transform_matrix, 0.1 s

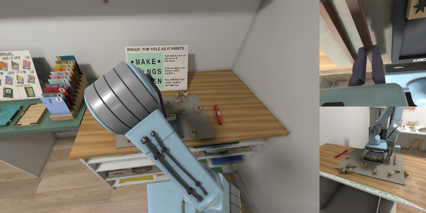R 440 226 60, 0 1 -100, 6 -100 -1, 11. Camera 20 176 620, 68 -8 -72, -12 -99 0
matrix: 0.998 0.058 -0.002 0.440 0.058 -0.998 0.006 0.226 -0.002 -0.006 -1.000 0.060; gripper: 0.011

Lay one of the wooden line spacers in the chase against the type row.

matrix: 0.941 0.338 -0.003 0.444 0.338 -0.941 0.017 0.201 0.003 -0.017 -1.000 0.077; gripper: 0.000
